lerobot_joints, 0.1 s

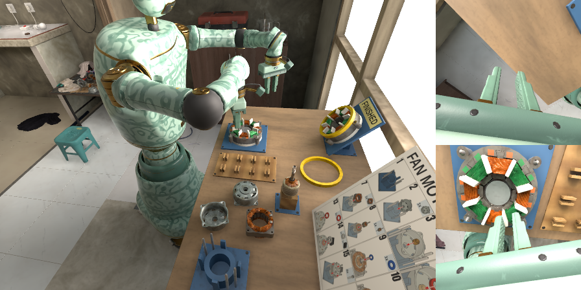R joints 108 30 -97 121 -121 102 39, 417 -88 82, 1 -1 -100, 34 -94 1, 14. L joints 91 35 -72 99 127 -129 -128, 532 161 100, 0 0 -100, -82 -57 0, 24. Torso joints 221. Base. Camera 534 -807 593, -20 74 -64, 98 21 -7
{"right_j1.pos": 108.1, "right_j2.pos": 30.2, "right_j3.pos": -96.7, "right_j4.pos": 120.7, "right_j5.pos": -121.0, "right_j6.pos": 102.1, "right_j7.pos": 38.6, "right_grip.pos": 13, "left_j1.pos": 91.3, "left_j2.pos": 34.5, "left_j3.pos": -71.6, "left_j4.pos": 98.8, "left_j5.pos": 127.5, "left_j6.pos": -128.6, "left_j7.pos": -127.5, "left_grip.pos": 22, "t1.pos": 221.2, "forward.pos": 0.0, "left.pos": 0.0, "turn_left.pos": 0.0}

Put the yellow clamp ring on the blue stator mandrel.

{"right_j1.pos": 108.6, "right_j2.pos": 33.9, "right_j3.pos": -96.1, "right_j4.pos": 113.7, "right_j5.pos": -120.3, "right_j6.pos": 103.6, "right_j7.pos": 41.0, "right_grip.pos": 23, "left_j1.pos": 91.2, "left_j2.pos": 34.5, "left_j3.pos": -71.6, "left_j4.pos": 98.8, "left_j5.pos": 127.5, "left_j6.pos": -128.6, "left_j7.pos": -127.6, "left_grip.pos": 22, "t1.pos": 221.2, "forward.pos": 0.0, "left.pos": -0.1, "turn_left.pos": 0.0}
